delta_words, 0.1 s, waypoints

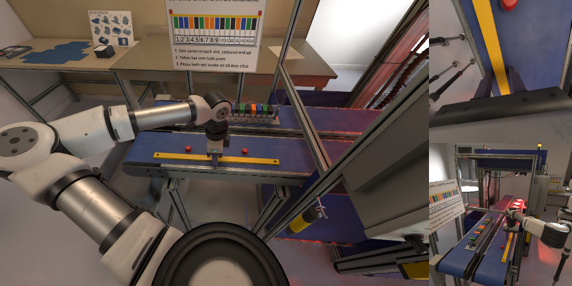R 3 482 355, -1 100 -1, 7 1 100, 36. Base. Camera 1394, 0 75 66, 100 0 0

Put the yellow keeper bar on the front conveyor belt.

R up 14 tipaway 0 open 1 B500500500
